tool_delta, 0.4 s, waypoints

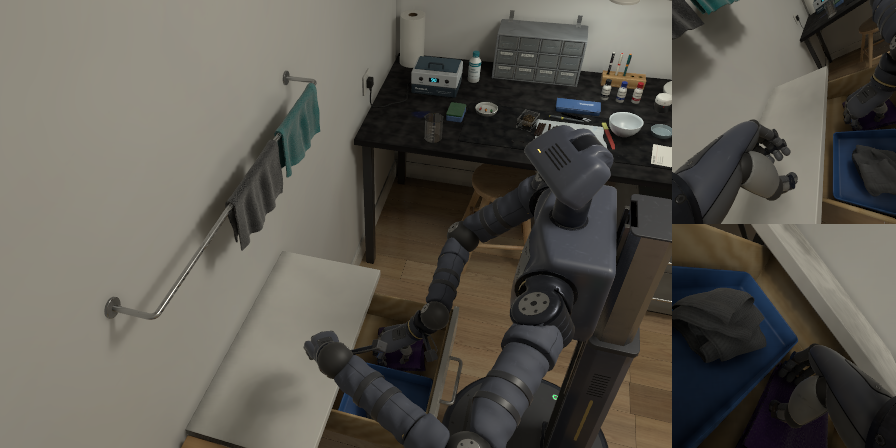R 78 1427 979, 0 100 8, -100 0 0, 36, tips 15 21 124, 21 72 125, 4 73 125, -12 73 122, -27 75 109. L -80 1201 824, -3 100 9, 28 9 -95, 26, tips 15 -27 124, 21 -67 125, 4 -67 125, -13 -68 122, -28 -70 110. Base. Camera 1458, -4 68 74, 100 6 0

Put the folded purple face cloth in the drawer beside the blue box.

R500499507500500500501t500500500i500500500m500500500r500500500l500501500 L500500500500500500501t500500500i500500500m500500500r500500500l500500500 B500500500
